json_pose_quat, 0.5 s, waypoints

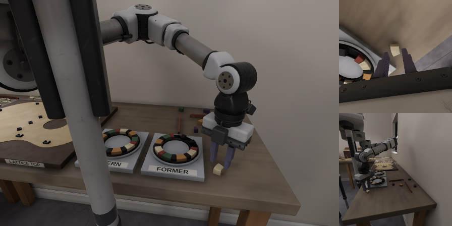R 188 -449 903, 0 0 -100, -76 -64 0, 29. Base. Camera -157 -253 1220, 89 -14 -44, -14 -99 2
{"arm": {"position": [0.188, -0.449, 0.903], "rotation": [0.000, 0.907, -0.422, -0.001], "gripper": 0.029}, "base": [0.000, 0.000, 0.000]}

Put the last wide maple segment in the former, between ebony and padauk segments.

{"arm": {"position": [0.188, -0.448, 0.891], "rotation": [0.001, 0.907, -0.422, -0.001]}}
